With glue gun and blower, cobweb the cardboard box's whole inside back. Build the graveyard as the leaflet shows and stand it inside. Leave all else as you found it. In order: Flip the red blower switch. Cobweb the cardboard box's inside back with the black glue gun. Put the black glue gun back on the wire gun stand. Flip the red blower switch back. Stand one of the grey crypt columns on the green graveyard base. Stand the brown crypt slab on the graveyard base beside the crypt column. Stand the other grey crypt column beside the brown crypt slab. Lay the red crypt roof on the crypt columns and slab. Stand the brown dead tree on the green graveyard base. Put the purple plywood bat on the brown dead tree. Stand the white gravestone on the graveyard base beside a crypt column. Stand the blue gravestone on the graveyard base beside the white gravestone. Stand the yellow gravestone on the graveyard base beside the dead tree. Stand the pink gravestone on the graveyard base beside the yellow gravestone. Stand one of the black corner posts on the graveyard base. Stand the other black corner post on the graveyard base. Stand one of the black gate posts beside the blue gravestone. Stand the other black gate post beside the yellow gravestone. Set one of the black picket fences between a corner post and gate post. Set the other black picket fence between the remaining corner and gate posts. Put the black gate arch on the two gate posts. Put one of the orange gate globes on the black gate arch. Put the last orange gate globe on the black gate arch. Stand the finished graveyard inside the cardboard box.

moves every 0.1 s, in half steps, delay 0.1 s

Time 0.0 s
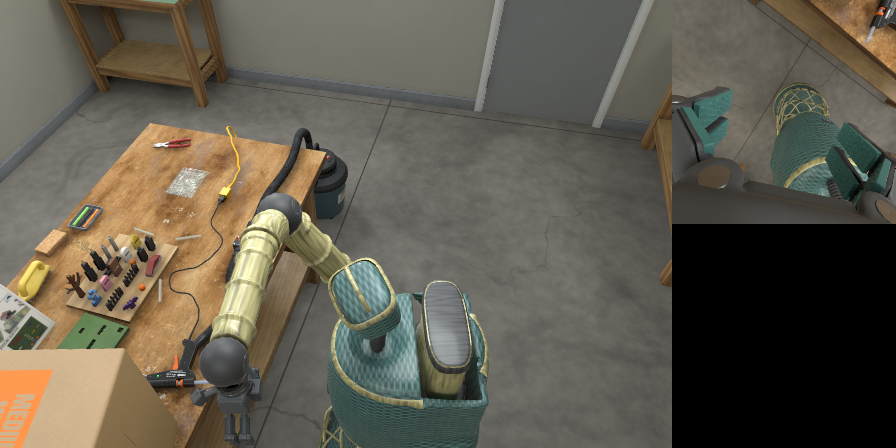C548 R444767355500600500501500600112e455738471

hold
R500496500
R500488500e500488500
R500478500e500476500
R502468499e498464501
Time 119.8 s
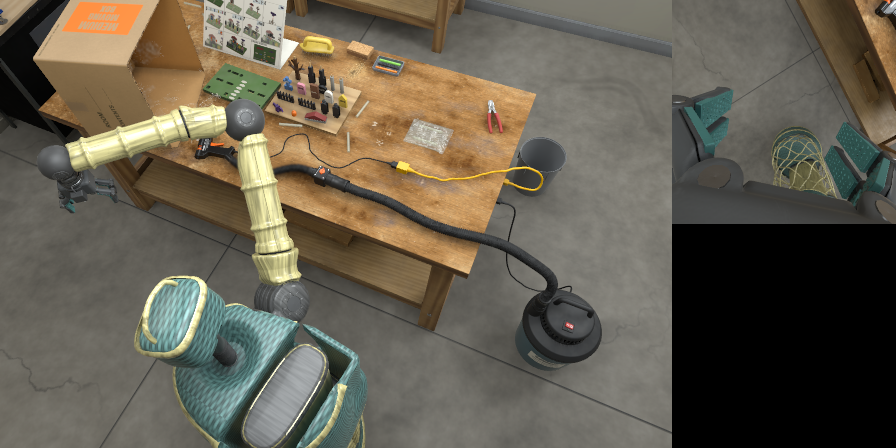C560 R304798447490598516596506529111e420760483

B506500495
B513500488
B520500479
R500502503 B527499472
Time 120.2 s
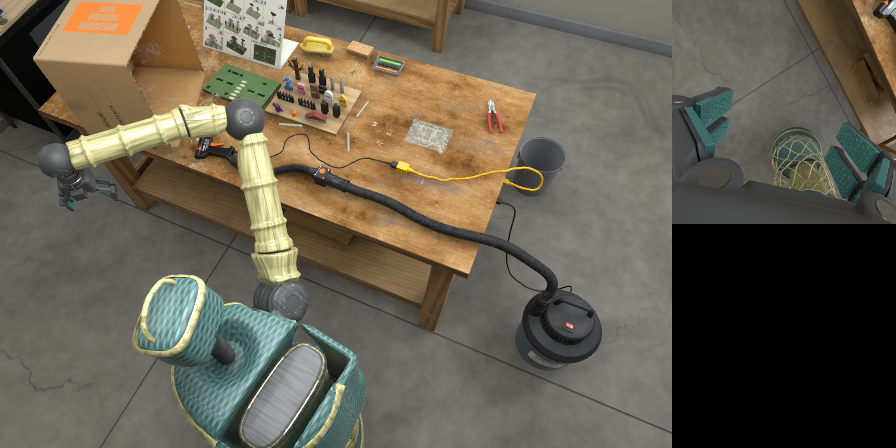C560 R304797449490598516596506528111e420759484

B534499465
R500500503 B540498460
B546498454
B551497451
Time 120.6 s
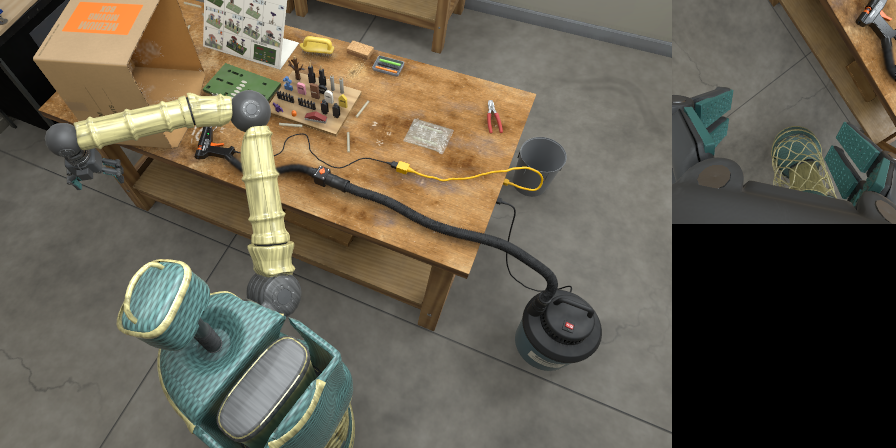C560 R305797469491598517598506518111e424760492

B556497447
R501500501 B561497443
B564496439
B567496435
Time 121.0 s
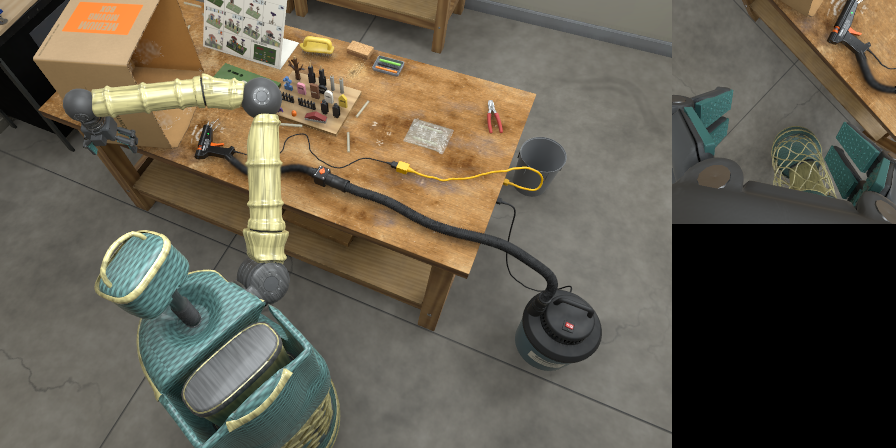C560 R310798500494598518600506502111e432760504

B569496435
R501498499 B572495433
B573495431
B572495433
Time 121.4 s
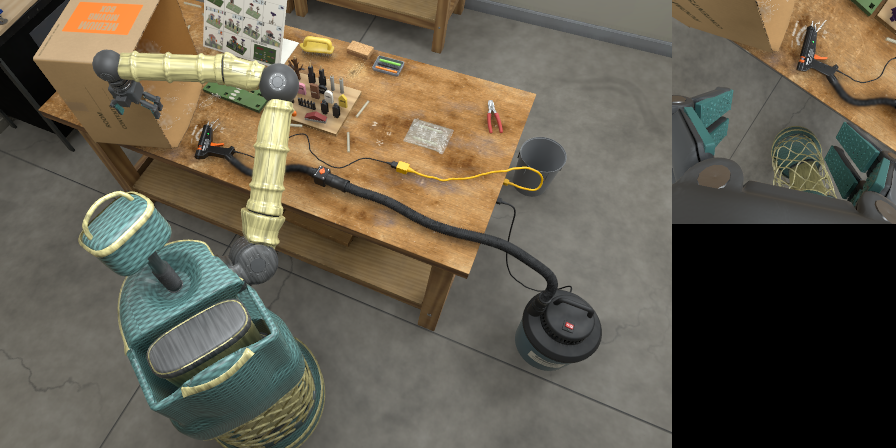C560 R325798538498598519598505482111e445760517

B572495434
B570495435
B567496437
B565496440
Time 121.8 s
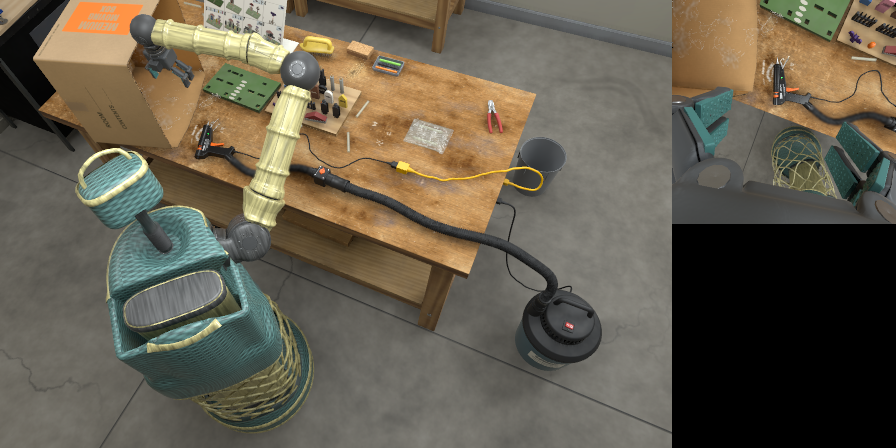C560 R346798574502598519593505462111e460760529

B561496443
B557497446
B552497452
R497498497 B548497455
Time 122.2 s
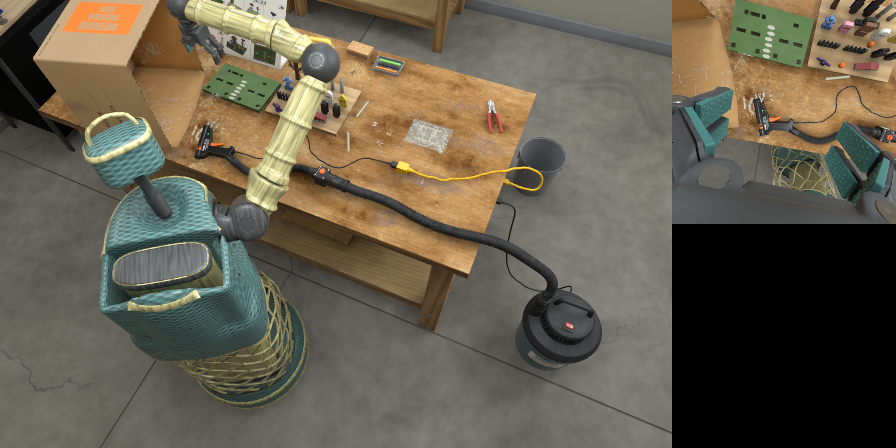C560 R374798602505598518584506445111e477760537

B542498462
B535498469
B528498474
R496496496 B521499481
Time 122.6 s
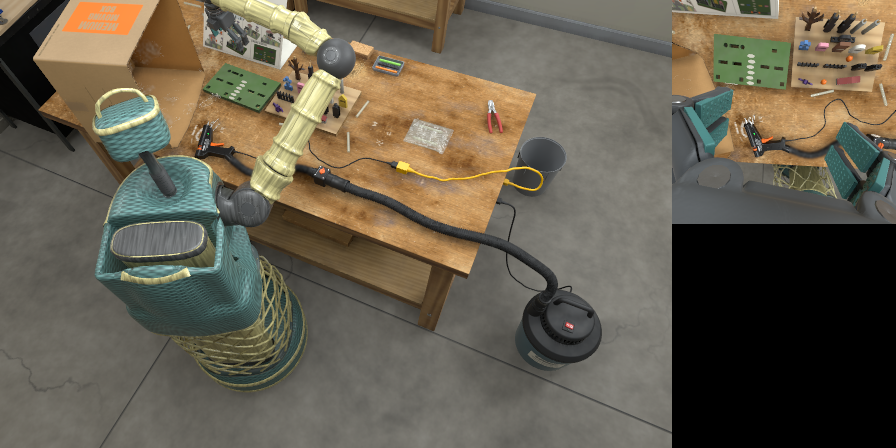C560 R390798616507598517577505437111e485760539

B515499488
R494500500 B508499493
hold
hold
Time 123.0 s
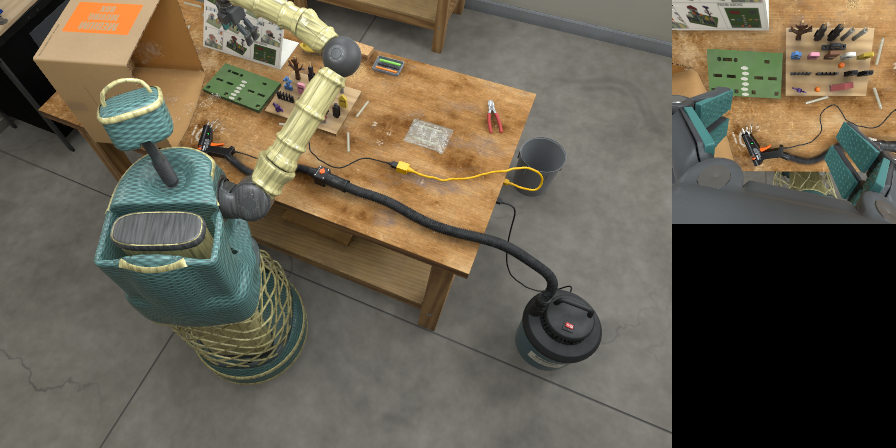C560 R396798621508598517575506434111e488759541

hold
hold
hold
hold
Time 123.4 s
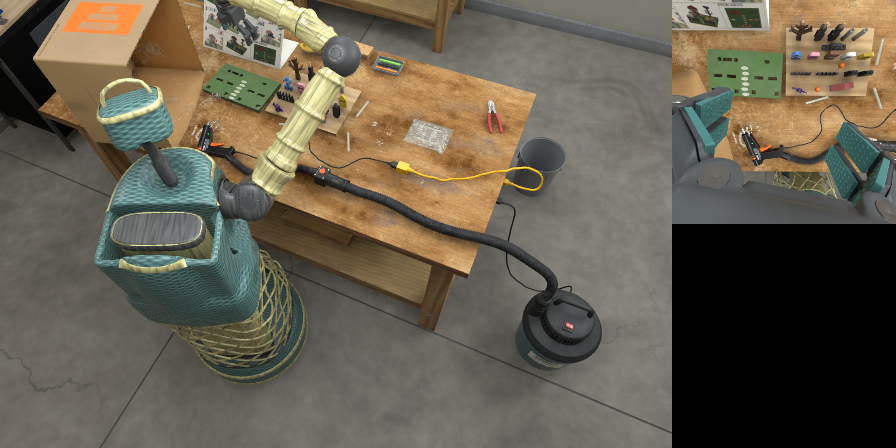C560 R396798621508598517575506434111e488759541

hold
hold
B500500500
R504502502500496500500
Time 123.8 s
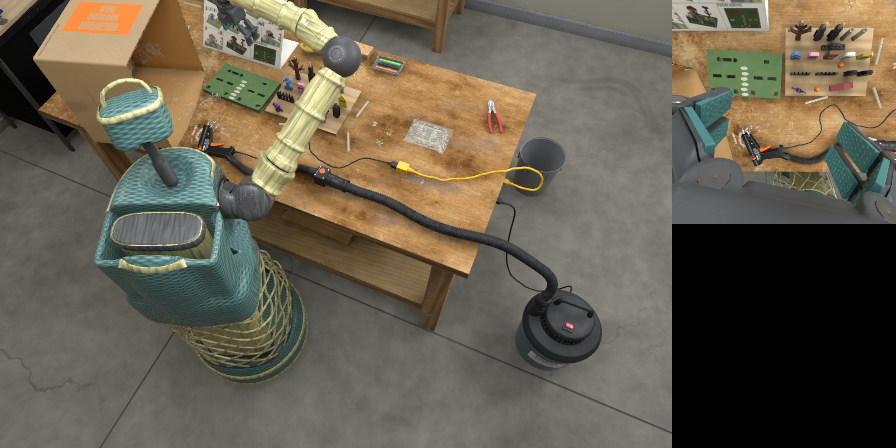C560 R397798620508598517574506433111e488759540

R508508503500492500496
R518516505499484499500
R528522510496476498492
R536528513496470498500
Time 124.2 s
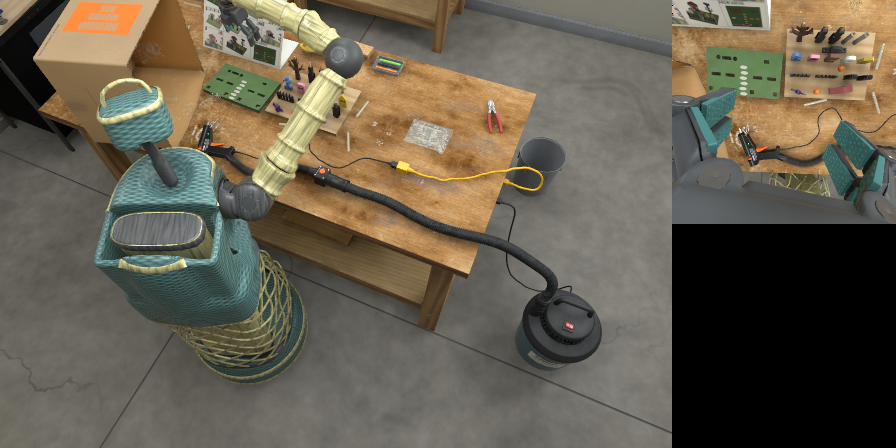C560 R400800621507598517580504440104e491763540

R540532515496466498495e534542502
R543534515497464497500e535544503
R543534518497462497494e534542499
R542534516496462498500
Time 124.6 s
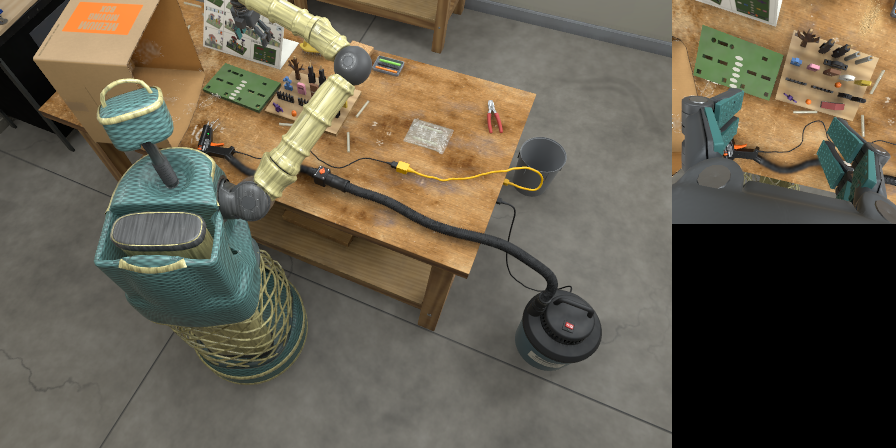C560 R408806625505599516591502459095e497769541

R542534514496464498495
R543534515496464498500
R543534515497464497495
R543534515497464497500e526538499
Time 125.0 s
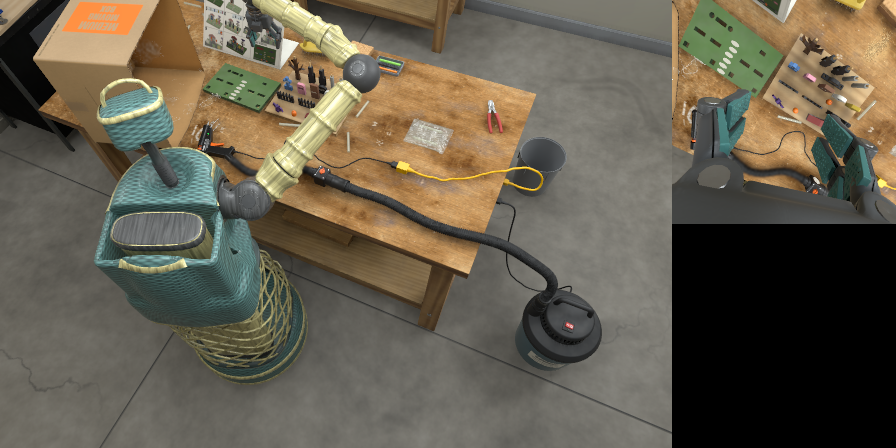C560 R418815629501599513600500490079e504779539

R540534515496462498495e524538500
R542534516496462498500e521534497
R543534515497464497494e519532497
R543532515497464497500
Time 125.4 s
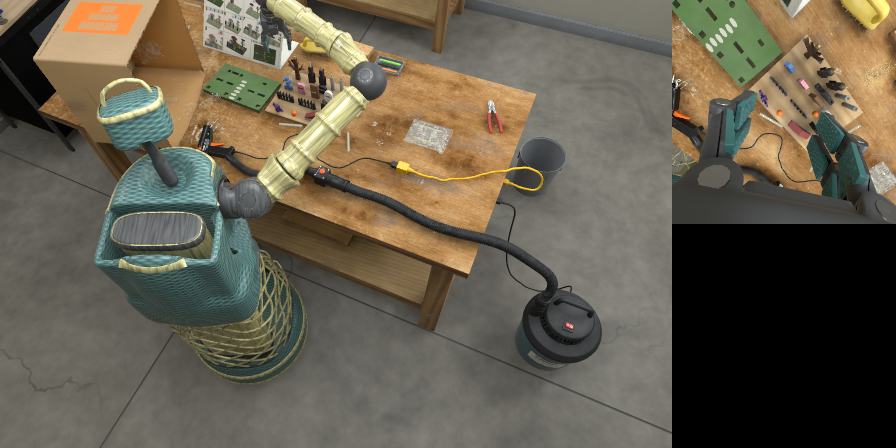C560 R428822632499599510598499519068e509787539

R543532515497464497495
R542532516497464497500
R542534516496462498494
R543534515496462498500e514532501
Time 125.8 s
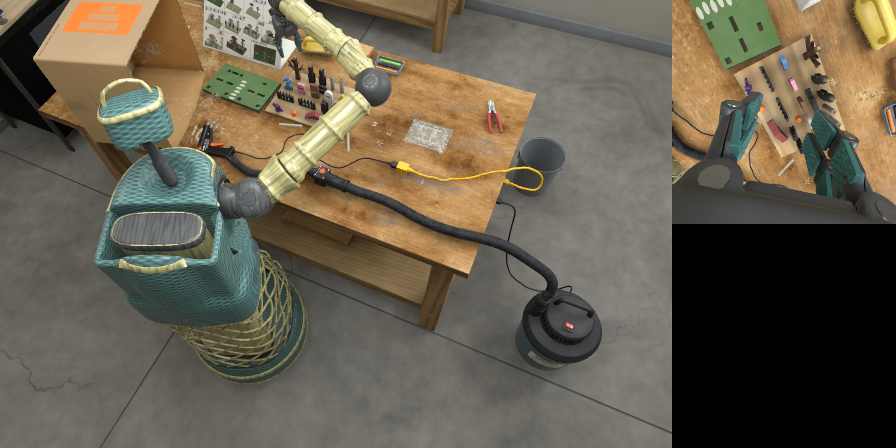C560 R436828635499600508591498541059e512791538

R542534514497464497495
R543534515497464497500
R543532515497464497495
R540534515496464498500
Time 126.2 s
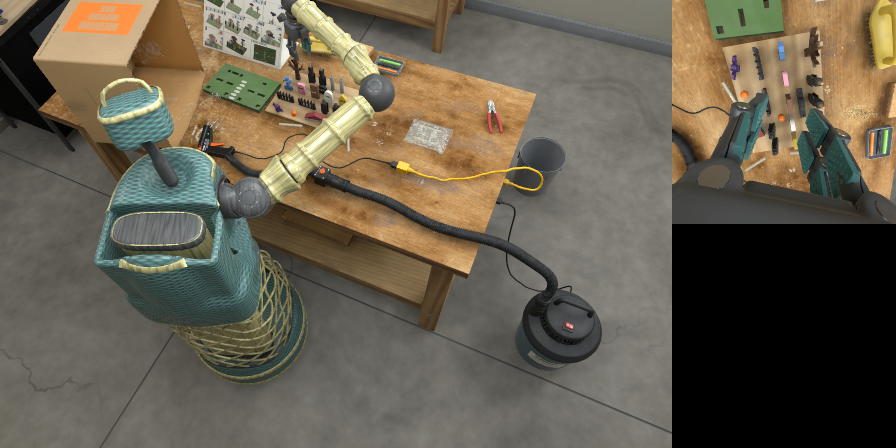C560 R445836639498600505576498565047e514796538

R540534515496464498495
R543534515497464497500e507524502
R546534515497468497500e507524502
R546536515497474497500e509522498
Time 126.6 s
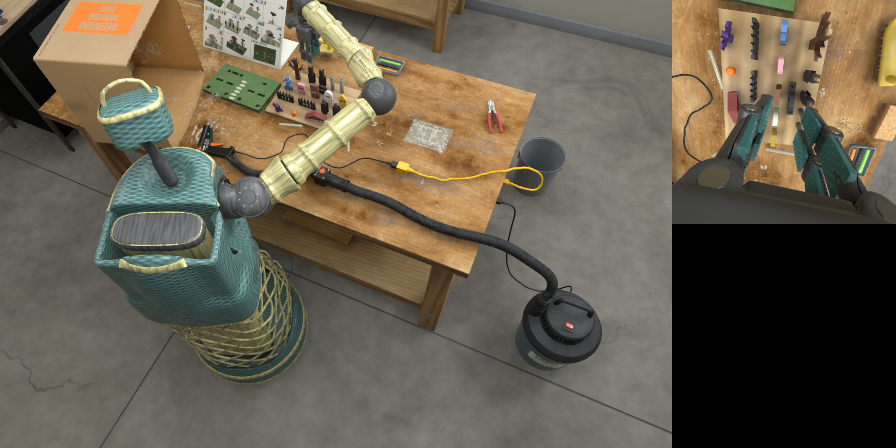C560 R456844643499600501553500585036e516802538

R547536517499482499500e507520499
R546536518
R544536517501498499497
R536534513
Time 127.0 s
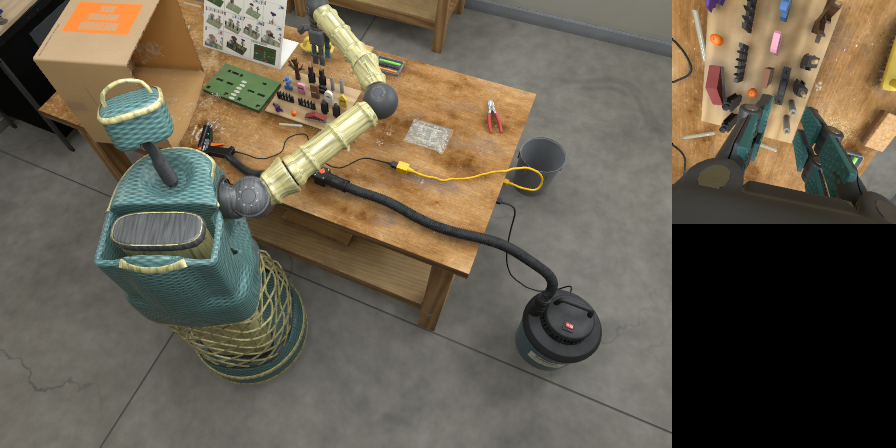C560 R465851646499600500543501590036e517805538

R528532510
R519536507
R511544503
R504546502e506520500
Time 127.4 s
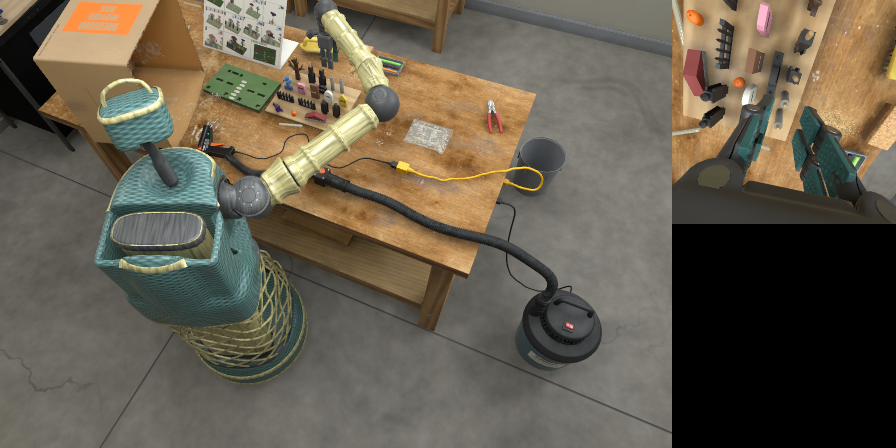C560 R472859649500600500543500590033e519808538

R500542500e506522500
R497530500500500500500
R499520499
hold
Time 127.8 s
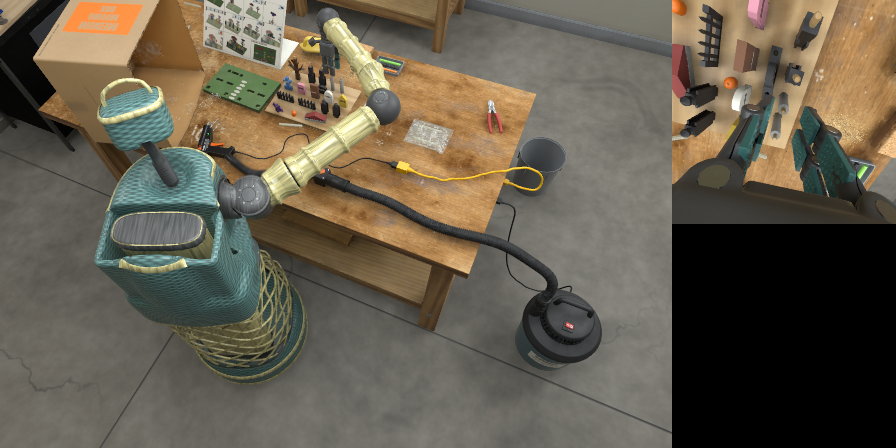C560 R473869649500600500543500590033e520812538

R499500499
R497498500
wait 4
R499498499
hold
hold
R497506500
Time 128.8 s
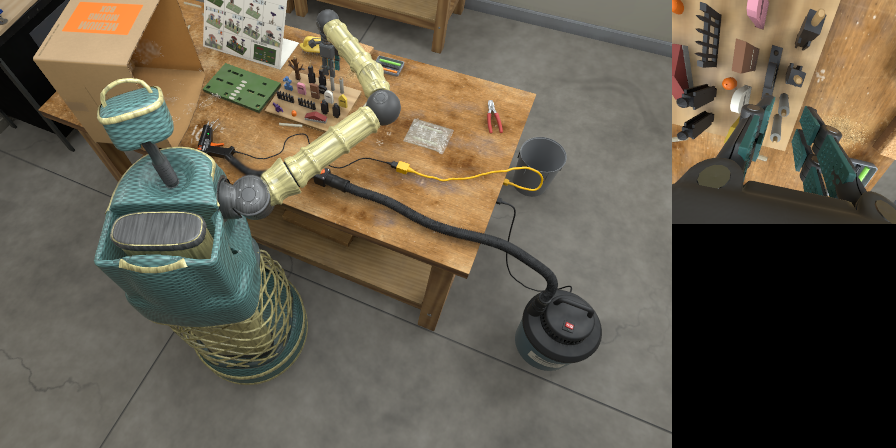C560 R473869649500600500543500590033e520812538

R497514500
R497528500
R497538500
R497544500
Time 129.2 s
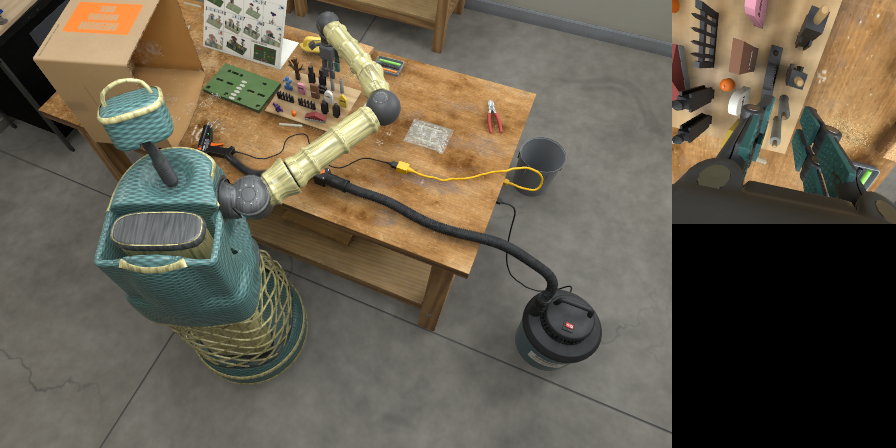C560 R472874649500600500543500590033e520813538

R497544500e503520503
R499532499
R499520499
R499508499
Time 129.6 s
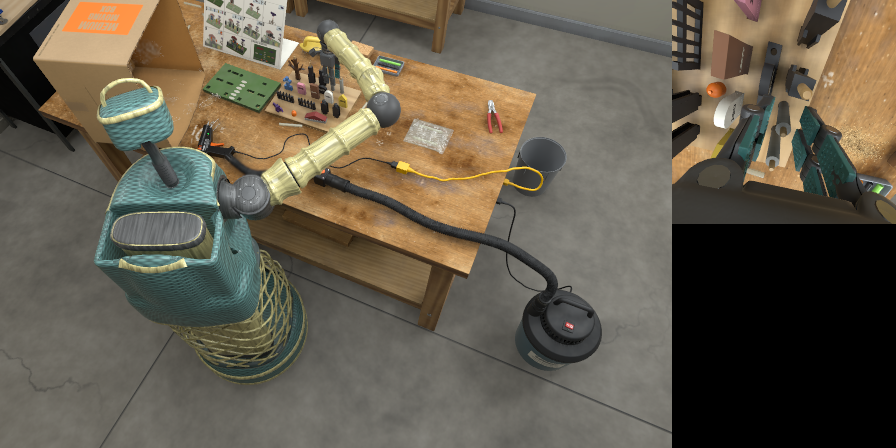C560 R472882649500600500543500590033e520816539

R497502500
R497500500501500499473
hold
R500498500500500500500
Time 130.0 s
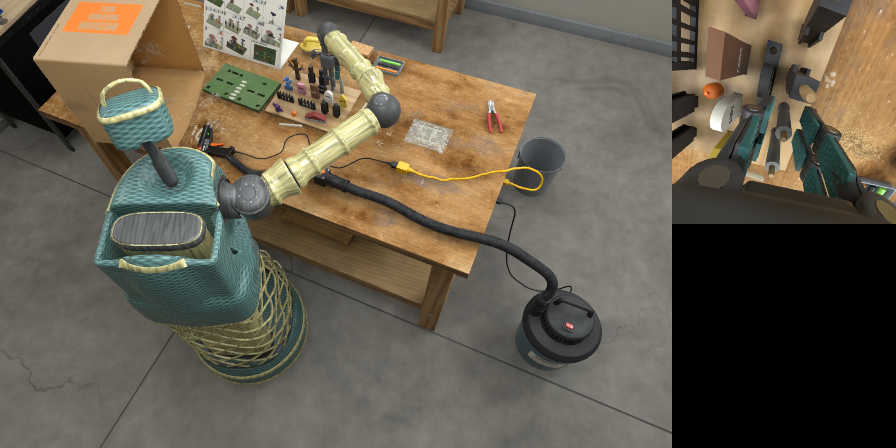C560 R472883649500600500543500590029e520817539

hold
hold
hold
R497488500
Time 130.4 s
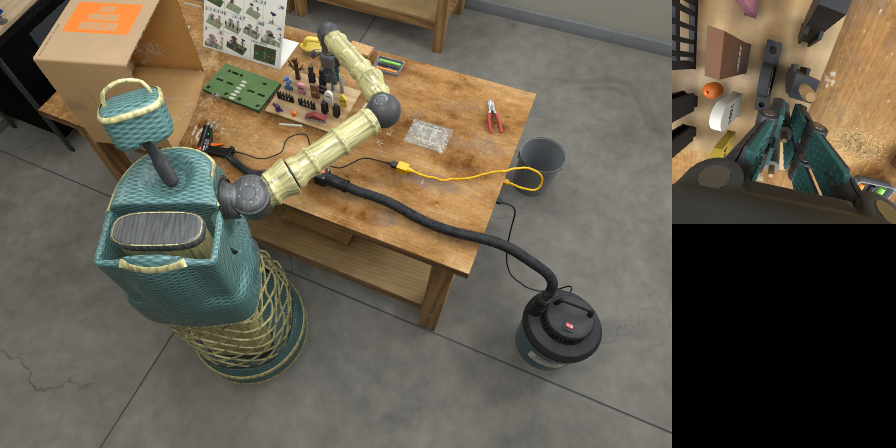C560 R472883649500600500543500590010e520816539

R497474500
R499452499
R499434499
R499418499e496478498
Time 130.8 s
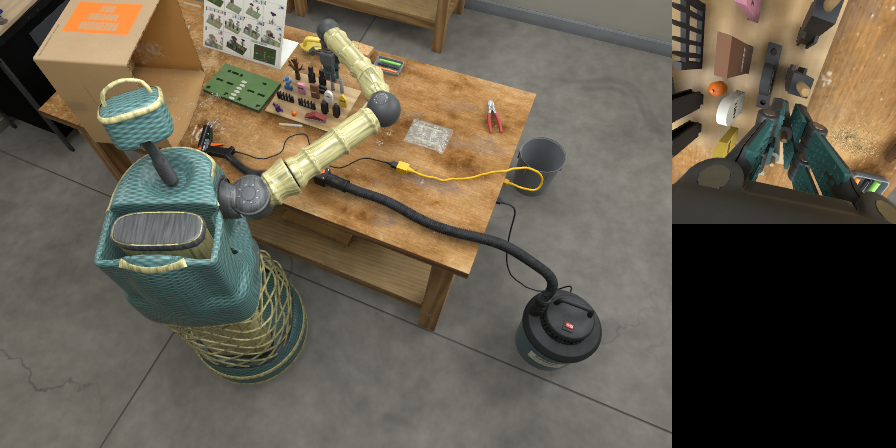C560 R472878649500600500543500590010e520814538

R497410500e494476500
R499408501e491472502
R499406501e490466501
R497406500e489468502
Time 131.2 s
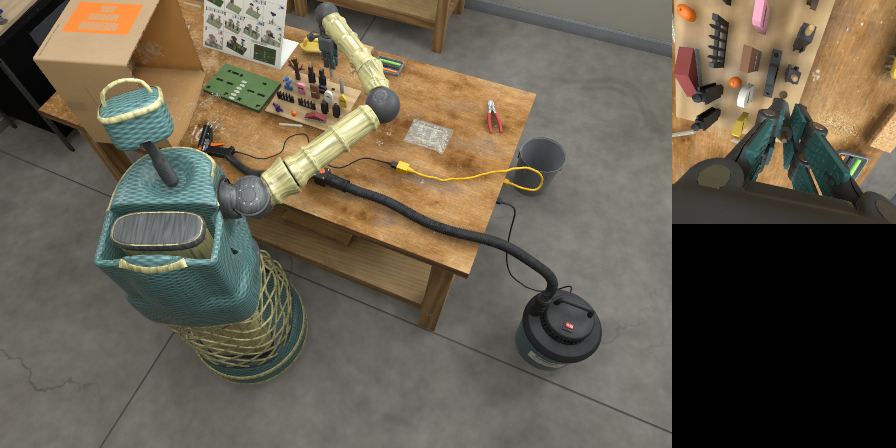C560 R472857649500600500543500590010e518807538

R497408500e487466504
R493416501e485468508
R484426503e482470513
R463450509e478476520
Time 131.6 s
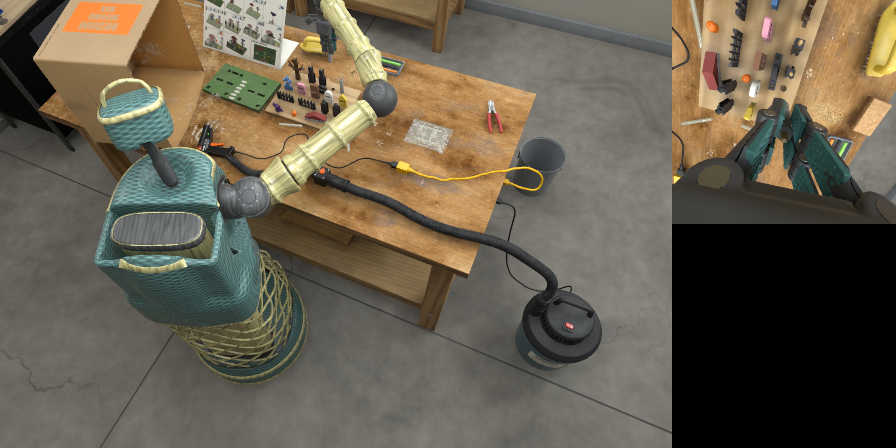C560 R472840649500600500543500590010e516802539

R440476517e471480531
R417504524500502500500e467486538
R399522526e460492549
R395530527500502500500e458496551
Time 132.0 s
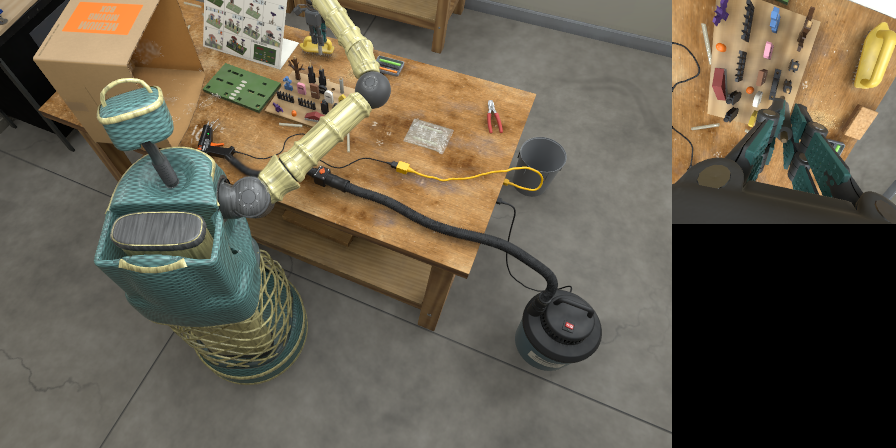C560 R457835653500600500544500590010e508797548

R394532528e453496553
R394532528e450498553
R392532527501502501500e447500555
R394530528e445500555
